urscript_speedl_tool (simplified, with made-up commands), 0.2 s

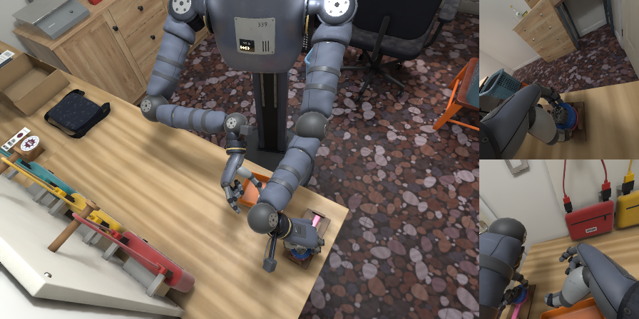R -59 731 320, 52 58 -63, -77 0 -63, 49, tips 15 3 124, 15 90 125, 6 43 74, -10 40 66, -21 39 60. L 83 827 204, 0 100 0, -100 0 8, 51, tips 15 -12 125, 23 -79 126, 6 -78 126, -10 -40 66, -21 -39 59. Base. Camera 871, -10 84 53, 99 12 0

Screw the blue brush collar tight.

right: speedl(in_tool([0.000, 0.000, 0.000, 0.00, 0.00, 0.00]), a=5)
right: rq_move(124)
right: set_thumb([0.000, 0.000, 0.000])
right: set_index([0.000, 0.000, 0.000])
right: set_middle([0.000, 0.000, 0.000])
right: set_ring([0.000, 0.000, 0.000])
right: set_little([0.000, 0.000, 0.000])
left: speedl(in_tool([0.001, -0.003, 0.005, 0.00, -0.01, 1.17]), a=5)
left: rq_move(166)
left: set_thumb([0.012, -0.134, -0.037])
left: set_index([-0.007, 0.067, -0.012])
left: set_middle([0.000, 0.059, -0.021])
left: set_ring([0.000, 0.002, -0.008])
left: set_little([0.003, 0.001, -0.010])
set_base([0.000, 0.000, 0.00])
